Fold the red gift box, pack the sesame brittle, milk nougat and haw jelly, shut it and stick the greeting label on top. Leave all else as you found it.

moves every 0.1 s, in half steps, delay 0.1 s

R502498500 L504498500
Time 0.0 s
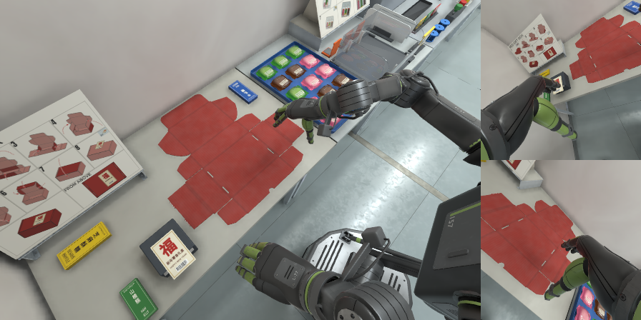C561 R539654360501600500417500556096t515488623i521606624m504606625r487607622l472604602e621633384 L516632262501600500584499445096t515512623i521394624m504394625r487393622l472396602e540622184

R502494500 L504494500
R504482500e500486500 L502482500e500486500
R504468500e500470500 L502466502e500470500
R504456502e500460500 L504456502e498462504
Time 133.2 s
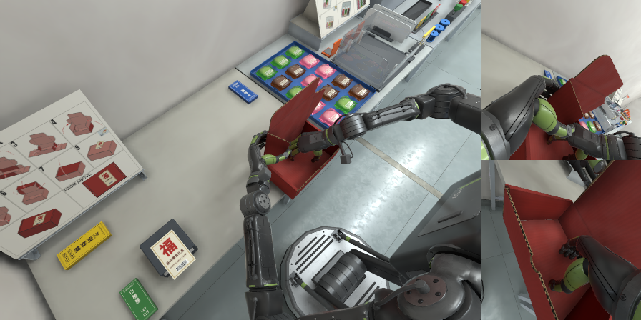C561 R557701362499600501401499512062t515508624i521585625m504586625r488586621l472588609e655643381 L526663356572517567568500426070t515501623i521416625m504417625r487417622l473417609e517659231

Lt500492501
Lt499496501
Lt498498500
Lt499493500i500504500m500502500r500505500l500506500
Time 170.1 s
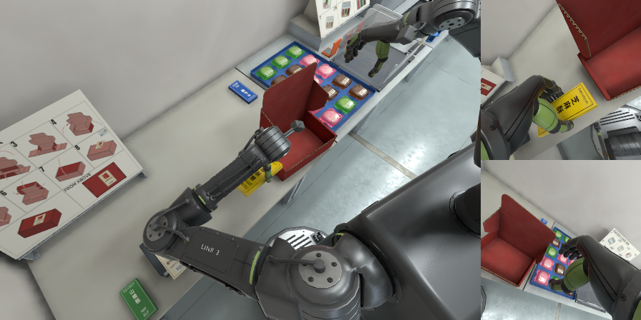C561 R581617390501600500437501578060t515509624i521584625m504585625r488585622l472587609e664604375 L515671335520595477562469428053t515494625i521426625m504425625r487425622l473410609e462634282

L601502517e547458600
L603502519e559452601
L601502523e568454593
L595502528502500502500e576470582
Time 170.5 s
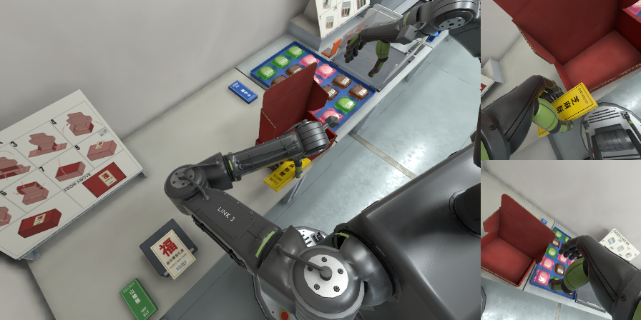C561 R581617390501600500437501578060t515509624i521584625m504585625r488585622l472587609e664604375 L537672339520595476562469428053t515494625i521426625m504425625r487425622l473410609e473625304

L574502550510502506500e579484566
L547502574519504513500
L516502587523506517500
L492502594527506519500
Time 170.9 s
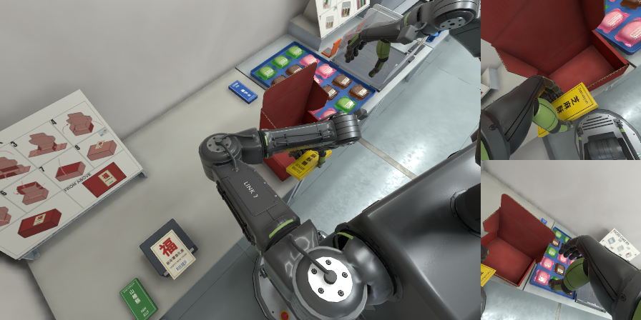C561 R581617390500600500437501578060t515509624i521584625m504585625r488585622l472587609e663604375 L554673351514597483563478425053t515494625i521426625m504425625r487425622l473410609e490620319

L481502595529506521500
L482500589527506519500e527480517
L487498555517504513500
hold
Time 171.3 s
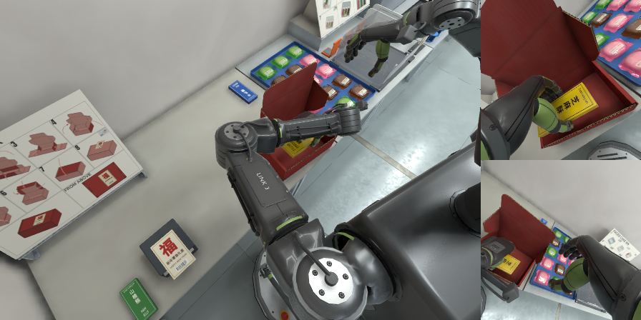C561 R581617390500600500437501578060t515509624i521584625m504585625r488585622l472587609e663604375 L551674373499600501561502420053t515494625i521426625m504425625r487425622l473410609e497616324

hold
L496496496
hold
Lt500480498r501503499l500501500
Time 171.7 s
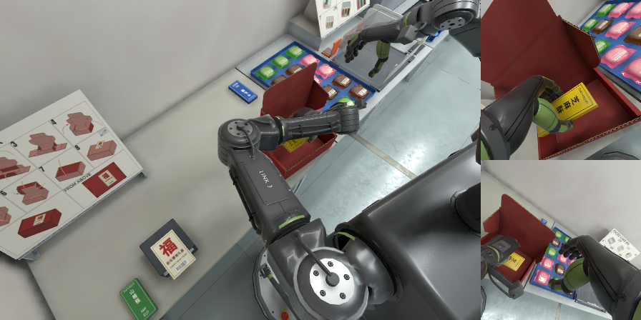C561 R581617389500600500437501578060t515509624i521584625m504585625r488585622l472587609e663604375 L551674375497600504560505420053t515494625i521426625m504425625r487425622l473410609e497616324

L498498498
L496498496
Lr500503500l500502500
hold
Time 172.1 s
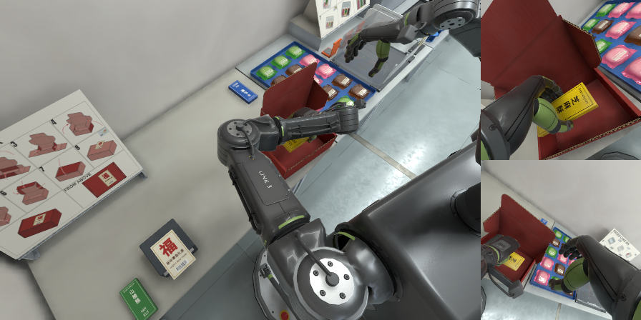C561 R581617390500600500437501578060t515509624i521584625m504585625r488585622l472587609e664604375 L550674375497600504560505420053t515493624i521426625m504425625r488425622l473411609e497616324

hold
L500530498
L502562498l500501500e509562488
L502574498e511588478
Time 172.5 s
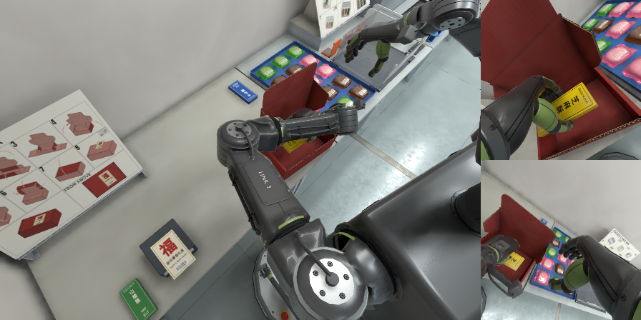C561 R581617390500600500437501578060t515509624i521584625m504585625r488585622l472587609e664604375 L550677375497600504560505420053t515493624i521426625m504425625r487425622l473413609e497617323

L498574498e511574478
L498568498l500502500e513554483
L500558498e513552481
L500542498e511540484
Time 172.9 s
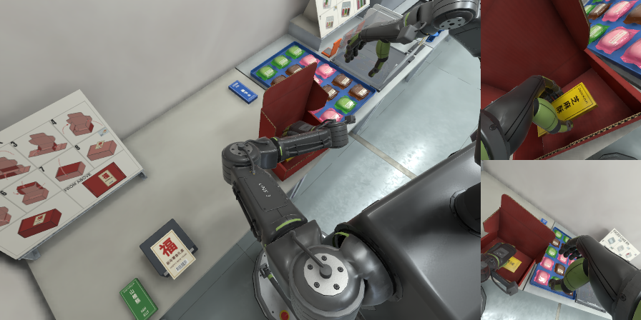C561 R581617390500600500437501578060t515509624i521584625m504585625r488585622l472587609e663604375 L550693375496600504560505420053t515493624i521426625m504425625r487425622l473414609e499633319

L498526498
Lt501481499l500501500
L500500496
hold
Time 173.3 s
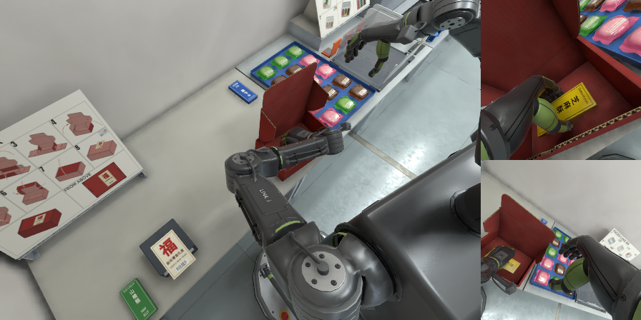C561 R581617390500600500437501578060t515509624i521584625m504585625r488585622l472587609e663604375 L550700375497600504560505420053t515493624i521426625m504425625r487425622l473416609e501639317

hold
L500498498t500485499i500507499m500504499l500501500
Lt500495500i500502500m500501500r500501500
Lt500501500i500499500m500499500r500499500l500499500
Lt500503500i500497500m500497500r500496500l500496500
Lt500505500i500495500m500495500r500494500l500494500
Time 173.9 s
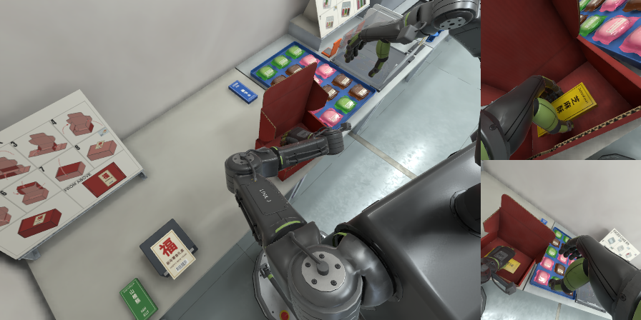C561 R581617390500600500437501578060t515509624i521584625m504585625r488585622l472587609e663604375 L550700375497600504560505420055t515495624i521425625m504424626r487425622l473417609e501639317

Lt500507500i500487500m500487500r500486500
Lt500503500i500489500m500489500r500489500
Lt500497500
Lt500494500l500499500
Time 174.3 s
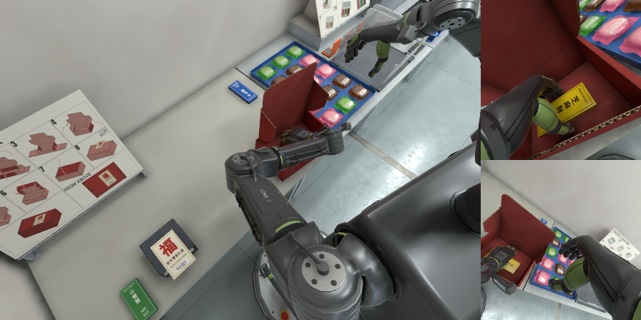C561 R581617390500600500437501578060t515509624i521584625m504585625r488585622l472587609e663604375 L550700375497600504560505420073t515501624i521413626m504413626r487412622l473411609e501639317

hold
L498492498l500498500
L498460498
L498424498
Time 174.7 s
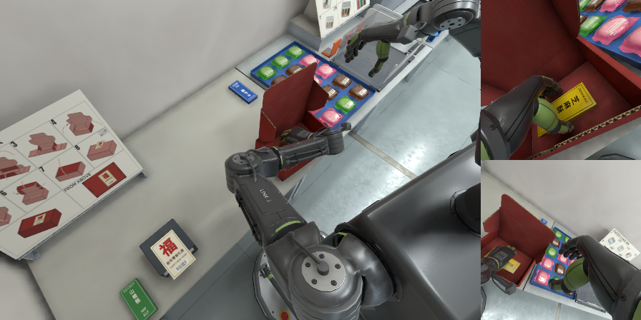C561 R581617390500600500437501578060t515509624i521584625m504585625r488585622l472587609e663604375 L550700375497600504560505420069t515496624i521411625m504411625r487411622l473410609e501639317

L500408498e489458516
L498408496e489452518
L496406494
L494406490
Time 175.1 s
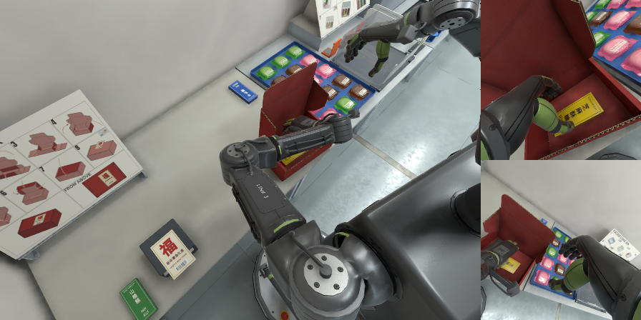C561 R581617390500600500437501578060t515509624i521584625m504585625r488585622l472587609e663604375 L550682375497600505560506420069t515495624i521411625m504411625r487411622l473411609e498630320

L487402481500504500500e482452507
L479398471500506500500e466422504
L476398465500506500500e462392502
L474400465498506500500e462380494
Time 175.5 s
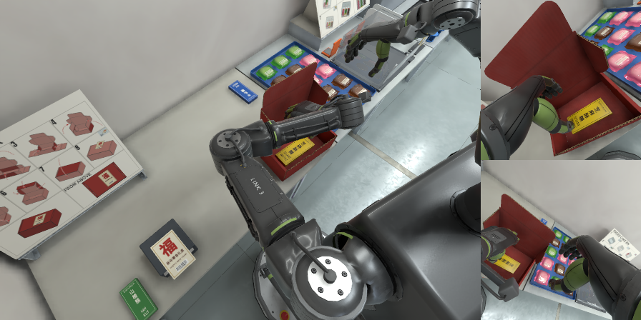C561 R581617390500600500437501578060t515509624i521584625m504585625r488585622l472587609e663604375 L548661372497600505558506419069t515495624i521411625m504411625r487411622l473411609e492618321

L466404464498508500500e459376478
L456408464498508500500e452380460
L440418463496508500500e441412443
L424430464496508498500
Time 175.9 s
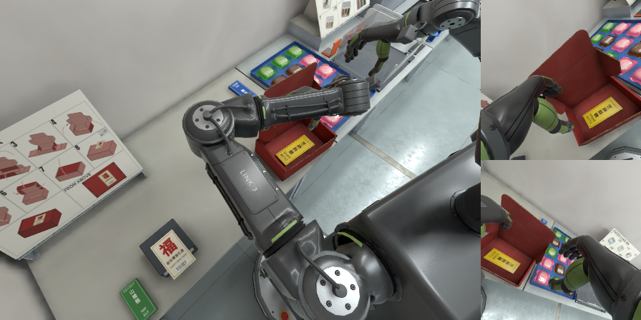C561 R581617390500600500437501578060t515509624i521584625m504585625r488585622l472587609e663604375 L540640364497600505554506416069t515495624i521411625m504411625r487411622l473411609e483592316

L413440468496510498500
L409446470496510498500
L405450468496510498500
L408456464496510500500
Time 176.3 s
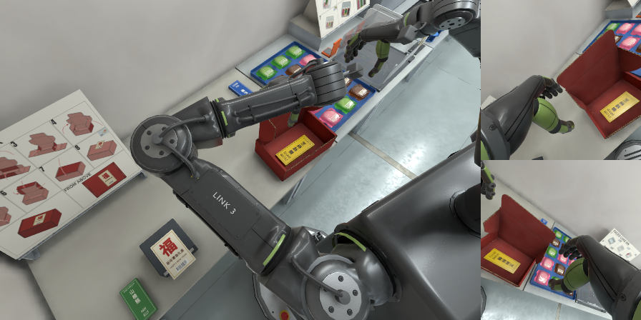C561 R581617390500600500437501578060t515509624i521584625m504585625r488585622l472587609e664604375 L522626357499600502548502412069t515495624i521411625m504411625r487411622l473411609e467586299

L408464456498510500500e447504397
L408474450498510500500e451510390
L409484444500510500500e459526388
L409490442500510500500e469536390
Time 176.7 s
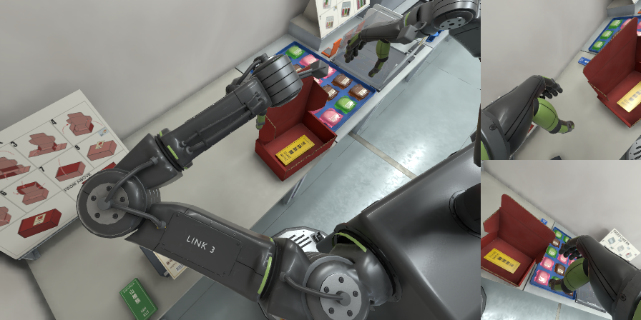C561 R581617390500600500437501578060t515509624i521584625m504585625r488585622l472587609e664604375 L502619348500600500540500409069t515495624i521411625m504411625r487411622l473411609e455587277

L409494440500510500500e481532389
L415494442500508500500e491524393
L450494464500506500500e499512438
L485496487
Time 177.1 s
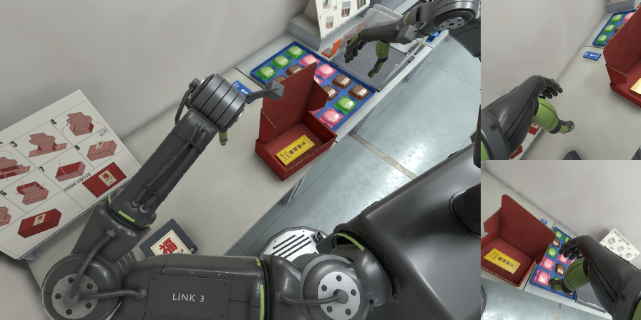C561 R581617389500600500437501578060t515509624i521584625m504585625r488585622l472587609e664604375 L482617336500600500534500406069t515495624i521411625m504411625r487411622l473411609e450593252

hold
hold
hold
hold
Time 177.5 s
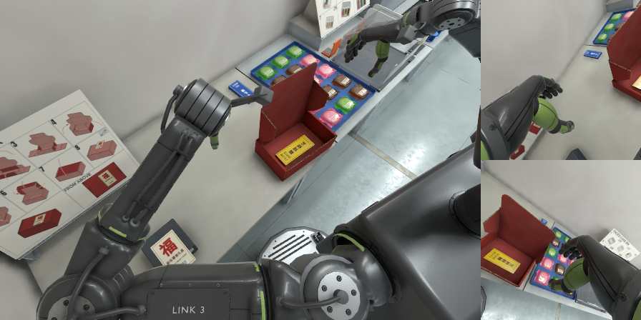C561 R581617390500600500437501578060t515509624i521584625m504585625r488585622l472587609e664604375 L480617335500600500532500405069t515495624i521411625m504411625r487411622l473411609e450594250

L502498496
hold
hold
hold
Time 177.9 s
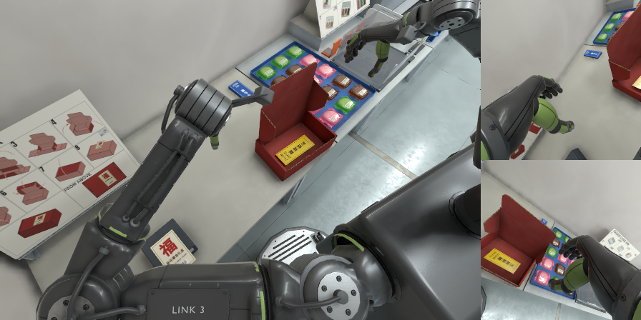C561 R581617389500600500437501578060t515509624i521584625m504585625r488585622l472587609e664604375 L480617334500600500533500405069t515495624i521411625m504411625r487411622l473411609e450594250

L502498498 B503501495
B509504482
B518507465
B527510450
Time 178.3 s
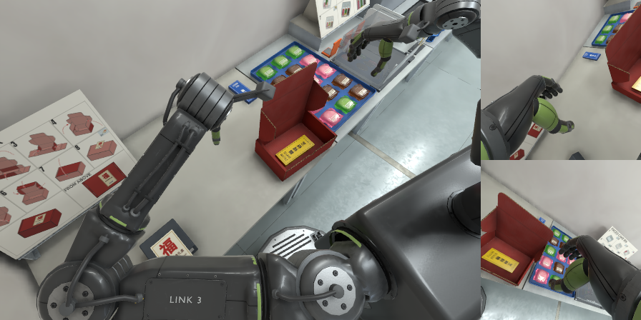C561 R584617390500600500440500580060t515509624i521584625m504585625r488585622l472587609e664604374 L481617339500600501529501404069t515495624i521411625m504411625r487411622l473411609e448594254

B531511442
B531511441
B528510448
B521508461
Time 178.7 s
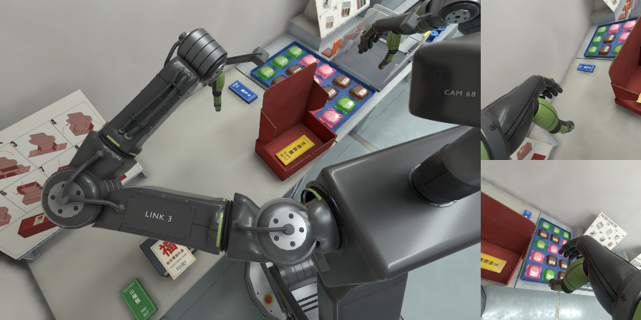C561 R593617399501600499455501589060t515509624i521584625m504585625r488585622l472587609e671604368 L483618366500600500512500401069t515495624i521411625m504411625r487411622l473411609e437594285

B510504480
hold
hold
hold
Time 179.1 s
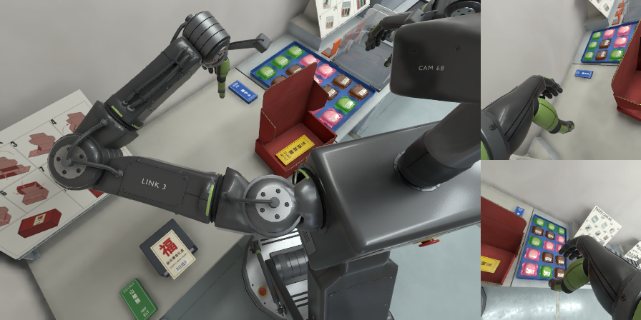C561 R597617400500600500459500591060t515509624i521584625m504585625r488585622l472587609e673604365 L486617373500600500507500400069t515495624i521411625m504411625r487411622l473411609e434594300

hold
hold
hold
hold
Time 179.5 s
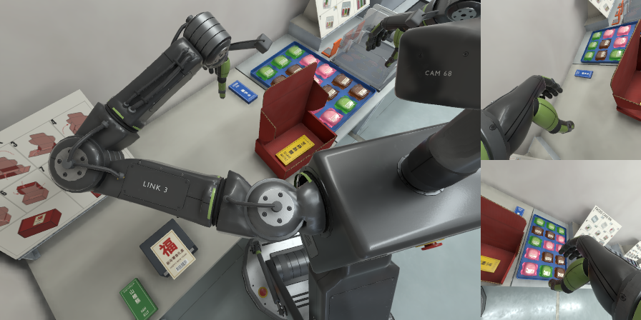C561 R597617401500600499459501591060t515509624i521584625m504585625r488585622l472587609e673604365 L486617374500600500507500400069t515495624i521411625m504411625r487411622l473411609e434594300

hold
hold
L502502502500502500500t500501500i500499500m500499500r500499499l499497499
L507526530502510504500t500507500i500493500m500493500r500493499l499492497
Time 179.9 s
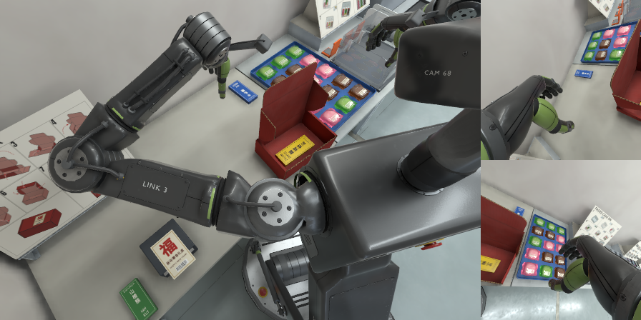C561 R597617400500600500459501591060t515509624i521584625m504585625r488585622l472587609e673604365 L486617373500600500507500400069t515495624i521411625m504411625r487411622l473411609e434594300

L515550561504520508500r500493500
L519560573504526510500
L518562575504526510500
L519560573506524510500
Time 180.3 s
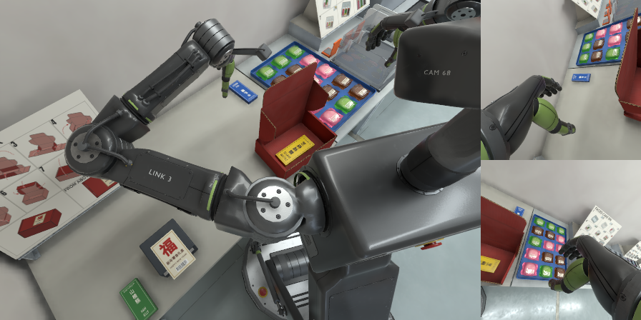C561 R597617401500600499459501591060t515509624i521584625m504585625r488585622l472587609e673604365 L488628387494600502492501400082t515502624i521405625m504404626r487403622l472403606e436597307

L519560569506524510500
L517560569506526510500
L517560571508526510500e526522549
L517562573508526508500e528524547
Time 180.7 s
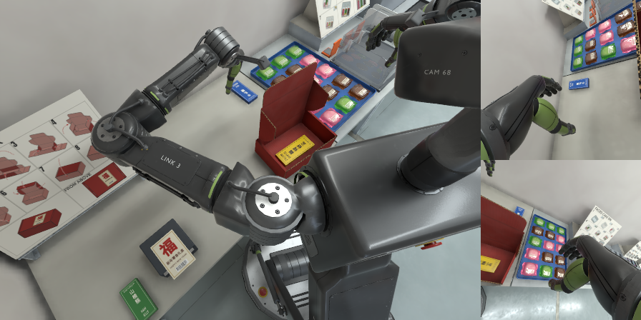C561 R597617400500600500459501591060t515509624i521584625m504585625r488585622l472587609e673604365 L492642403488599506473503404083t515502624i521404625m504404625r487403622l472403606e441603318

L517560573506526508500e534526552
L517560573506524510500e536524550
L517562571506524510500
L517558573508526510500
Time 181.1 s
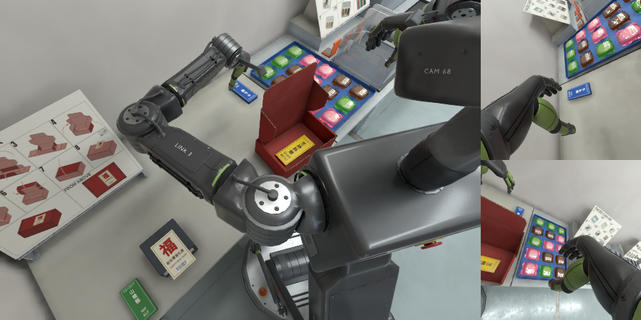C561 R597617401500600499459501591060t515509624i521584625m504585625r488585622l472587609e673604365 L495656419482598512455503411083t515502624i521404625m504404625r487403622l472403606e448608329

L517560571506526510500
L517560573506526510500
L517560573506524508500
L517560573508524508500
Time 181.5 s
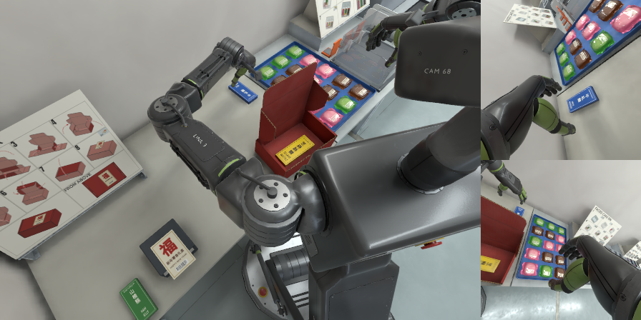C561 R597617401500600500459501591060t515509624i521584625m504585625r488585622l472587609e673604365 L499669436478596519438501421083t515502624i521404625m504404625r487403622l472403606e459614340

L515556567508524508500
L508534540506516506500
L501508512
hold
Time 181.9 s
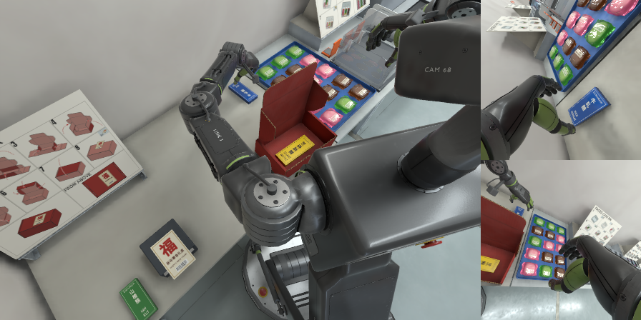C561 R597617401500600499459501591060t515509624i521584625m504585625r488585622l472587609e673604365 L502679448476594524428500431083t515502624i521404625m504404625r487403622l472403606e474621349

hold
hold
hold
L500526498
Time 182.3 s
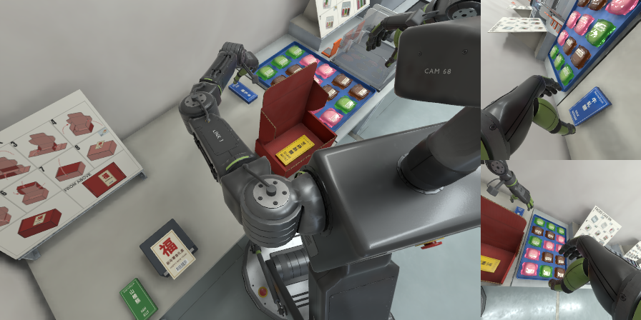C561 R597617400500600500459501591060t515509624i521584625m504585625r488585622l472587609e673604365 L501679448476594525428500431083t515502624i521404625m504404625r487403622l472403606e474621349

L498552498
L498562498
L498556498
L498552496
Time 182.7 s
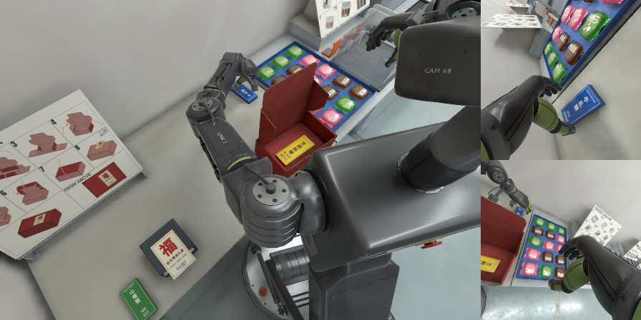C561 R597617401500600499459501591060t515509624i521584625m504585625r488585622l472587609e673604365 L502690448477594525428500431083t515502624i521404625m504404625r487403622l472403606e477626349

L500542496
L500532498500498500500
L500524498
L498512496
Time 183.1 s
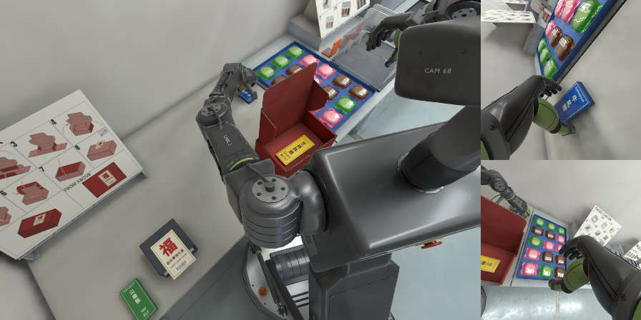C561 R597617401500600500459501591060t515509624i521584625m504585625r488585622l472587609e673604365 L501699448476594524428500430083t515502624i521404625m504404625r487403622l472403606e483631350

hold
hold
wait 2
L498496498
L498494498
